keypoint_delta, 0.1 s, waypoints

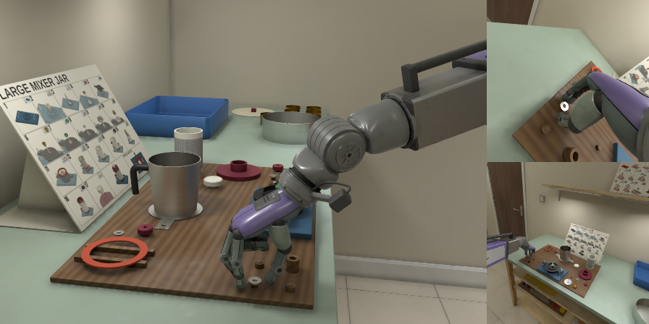R 26 379 648, 0 100 0, -99 0 -11, 28, tips 15 26 122, 24 69 123, 6 70 123, -8 32 78, -18 32 70. Base. Camera 406, 1 30 95, 100 -2 0

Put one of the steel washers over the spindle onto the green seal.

R500500500491500499509500501t500505500i500496500m500495500r500500499l501501500 B500500500
